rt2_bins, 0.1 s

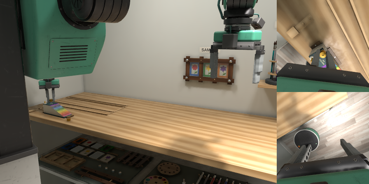R 362 -449 321, 0 0 -100, 0 -100 0, 110. L 253 622 75, 1 0 -100, 88 -47 1, 19. Base. Camera -257 -757 424, 64 73 -22, 75 -66 -1

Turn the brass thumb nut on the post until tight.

0 128 128 128 128 128 128 0 128 128 128 128 128 128 232 128 128 128
